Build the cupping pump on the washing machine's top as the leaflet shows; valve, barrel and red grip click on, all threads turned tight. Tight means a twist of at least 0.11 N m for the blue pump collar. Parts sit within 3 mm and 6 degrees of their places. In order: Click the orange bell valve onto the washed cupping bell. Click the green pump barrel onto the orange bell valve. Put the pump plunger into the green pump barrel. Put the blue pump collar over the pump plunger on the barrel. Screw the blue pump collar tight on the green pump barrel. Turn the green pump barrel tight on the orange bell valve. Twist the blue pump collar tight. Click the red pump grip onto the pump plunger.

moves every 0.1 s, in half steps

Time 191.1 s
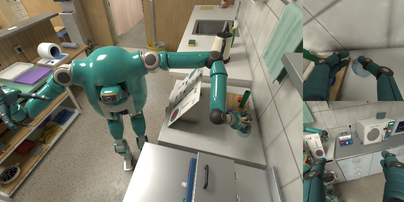C545 R375600347583537458453505412126t500425646i512574647m488574647e311651388 L612669371584551519491548413020t500519646i512482647m488481647e571605426

L502498500
L504500500500500504500
L506500500498500506500
L508500502496500508500
L508500502496500506500
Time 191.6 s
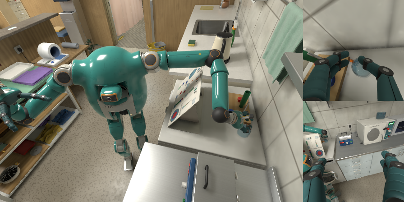C545 R375600347583537458453505412126t500425646i512574647m488574647e311651388 L614669371581555518488546412020t500519646i512482647m488481647e571604427

L506500502498500504500
L502500500
hold
hold
L502500502504504500500t500497499i500502499m500502499
L504498504508510502500t500493498i500505499m500505499
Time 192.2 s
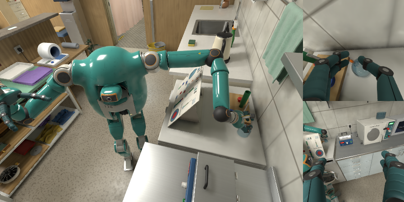C545 R375600347583537458453505412126t500425646i512574647m488574647e311651388 L614669371581556517487546412019t500519646i512482647m488482647e571603428

L508496506516518503500t500497499i500502499m500502499
L510496510522526505500t500495498i500504499m500504499
L512496512526534507500t500502501i500499501m500500501
L514496513528540511500
L515496515530540513500
